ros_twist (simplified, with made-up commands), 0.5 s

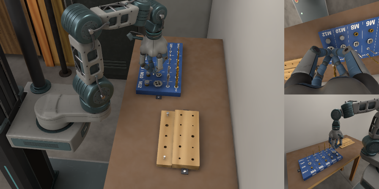R 424 215 114, 0 0 -100, 85 53 0, 8, tips 0 -14 157, 14 0 157, 0 14 157, -14 0 157. Base. Camera 510 -789 980, -9 70 -71, 99 12 -2

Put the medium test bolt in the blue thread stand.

twist: {linear: {x: -0.043, y: 0.158, z: -0.014}, angular: {x: 0.00, y: 0.00, z: 0.68}}
gripper: {position: 0.000}
thumb: {thumb_x: 0.000, thumb_y: 0.000, thumb_z: 0.000}
index: {index_x: 0.000, index_y: 0.000, index_z: 0.000}
middle: {middle_x: 0.000, middle_y: 0.000, middle_z: 0.000}
ring: {ring_x: 0.000, ring_y: 0.000, ring_z: 0.000}
cmd_vel: {linear: {x: 0.000, y: 0.000}, angular: {z: 0.000}}
